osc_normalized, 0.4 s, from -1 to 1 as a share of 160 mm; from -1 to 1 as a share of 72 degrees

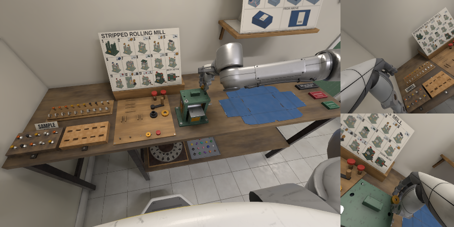R 604 -257 174, -1 -1 -100, 100 -7 -1, 19, tips 16 32 134, 26 70 136, 6 66 135, -12 46 60. L 434 515 446, 0 0 -100, -100 0 0, 104, tips 9 10 133, 25 -112 135, 6 -113 135, -11 -113 131. Base. Head -9 51. Camera 128 -12 601, 61 -10 -78, -16 -99 0

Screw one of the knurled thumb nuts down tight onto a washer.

[-0.001, 0.001, -0.004, 0.001, 0.001, 0.555, 0.47, -0.005, -0.027, 0.001, 0.000, 0.027, 0.001, -0.001, 0.029, 0.002, 0.000, 0.000, 0.000, 0.003, 0.002, -0.002, 0.000, 0.000, 0.000, -1.00, 0.000, 0.000, 0.000, 0.000, 0.000, 0.000, 0.000, 0.000, 0.000, 0.000, 0.000, 0.000, 0.000, 0.000, 0.000, 0.000, 0.000]
